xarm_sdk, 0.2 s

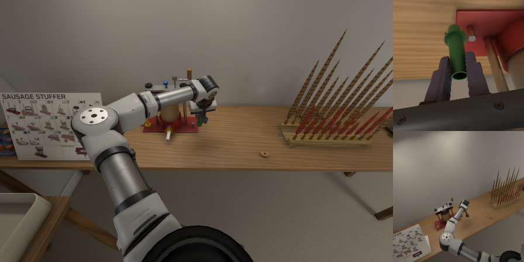R 854 -7 123, 41 11 -91, -27 96 0, 19. Base. Camera 251 1 616, 71 1 -70, 1 -100 0
arm.set_servo_cartesian([854.3, -6.7, 122.6, -179.8, 24.9, -164.5])
arm.set_gripper_position(149)
base.move(0.0, 0.0, 0.0)

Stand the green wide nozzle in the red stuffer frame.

arm.set_servo_cartesian([867.7, 36.5, 123.5, -179.8, 25.0, -164.5])
arm.set_gripper_position(0)
base.move(0.0, -0.1, 0.0)
